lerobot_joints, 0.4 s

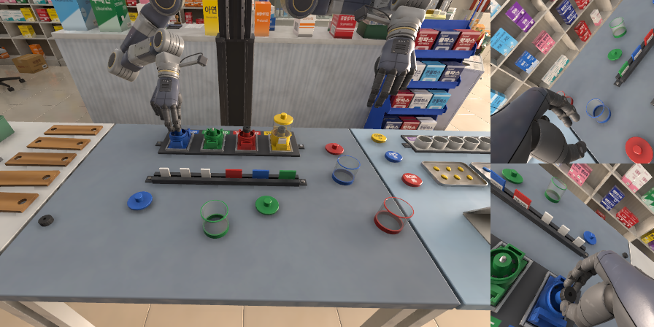R joints 84 41 -116 135 10 -86 51, 354 -171 75, 0 1 -100, 100 -3 0, 17, tips 15 32 124, 23 64 125, 6 64 125, -10 43 56, -22 42 51. L joints 95 87 -83 106 96 -62 -10, 424 373 203, 0 0 -100, -93 36 0, 29, tips 15 -25 125, 23 -69 126, 6 -69 125, -10 -40 66, -21 -39 60. Torso joints 567. Base. Camera 982 36 445, -77 1 -64, 0 100 2
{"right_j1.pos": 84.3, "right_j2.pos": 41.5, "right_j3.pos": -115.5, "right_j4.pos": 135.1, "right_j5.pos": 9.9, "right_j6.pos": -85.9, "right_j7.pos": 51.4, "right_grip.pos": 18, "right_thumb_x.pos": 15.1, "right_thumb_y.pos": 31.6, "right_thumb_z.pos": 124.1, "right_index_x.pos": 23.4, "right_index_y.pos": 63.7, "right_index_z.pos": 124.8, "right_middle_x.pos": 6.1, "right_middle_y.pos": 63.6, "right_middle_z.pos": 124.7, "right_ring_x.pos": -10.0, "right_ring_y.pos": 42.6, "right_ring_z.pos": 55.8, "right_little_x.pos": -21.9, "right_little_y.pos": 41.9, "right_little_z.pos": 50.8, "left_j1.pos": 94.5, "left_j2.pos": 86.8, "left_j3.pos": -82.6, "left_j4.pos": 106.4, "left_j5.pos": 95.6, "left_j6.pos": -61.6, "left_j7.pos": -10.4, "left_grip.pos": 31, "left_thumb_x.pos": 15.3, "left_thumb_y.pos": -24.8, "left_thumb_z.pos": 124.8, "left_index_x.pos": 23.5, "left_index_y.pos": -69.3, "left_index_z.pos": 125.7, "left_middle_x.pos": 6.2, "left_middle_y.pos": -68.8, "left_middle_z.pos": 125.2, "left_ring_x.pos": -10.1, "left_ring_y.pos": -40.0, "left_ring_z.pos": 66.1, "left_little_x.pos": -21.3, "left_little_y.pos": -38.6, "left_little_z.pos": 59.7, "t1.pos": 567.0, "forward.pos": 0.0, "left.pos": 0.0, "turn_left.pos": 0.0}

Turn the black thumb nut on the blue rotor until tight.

{"right_j1.pos": 78.6, "right_j2.pos": 34.1, "right_j3.pos": -113.5, "right_j4.pos": 134.3, "right_j5.pos": 0.1, "right_j6.pos": -97.8, "right_j7.pos": 59.2, "right_grip.pos": 21, "right_thumb_x.pos": 15.0, "right_thumb_y.pos": 28.9, "right_thumb_z.pos": 124.1, "right_index_x.pos": 23.4, "right_index_y.pos": 66.0, "right_index_z.pos": 124.7, "right_middle_x.pos": 6.1, "right_middle_y.pos": 65.8, "right_middle_z.pos": 124.7, "right_ring_x.pos": -10.0, "right_ring_y.pos": 41.6, "right_ring_z.pos": 55.8, "right_little_x.pos": -21.5, "right_little_y.pos": 41.8, "right_little_z.pos": 50.8, "left_j1.pos": 94.6, "left_j2.pos": 86.8, "left_j3.pos": -82.5, "left_j4.pos": 106.5, "left_j5.pos": 95.6, "left_j6.pos": -61.6, "left_j7.pos": -10.5, "left_grip.pos": 30, "left_thumb_x.pos": 15.5, "left_thumb_y.pos": -24.6, "left_thumb_z.pos": 124.6, "left_index_x.pos": 23.5, "left_index_y.pos": -69.4, "left_index_z.pos": 125.7, "left_middle_x.pos": 6.2, "left_middle_y.pos": -68.4, "left_middle_z.pos": 125.2, "left_ring_x.pos": -10.2, "left_ring_y.pos": -40.1, "left_ring_z.pos": 65.5, "left_little_x.pos": -20.9, "left_little_y.pos": -38.7, "left_little_z.pos": 59.4, "t1.pos": 567.0, "forward.pos": -0.2, "left.pos": 0.1, "turn_left.pos": 0.0}
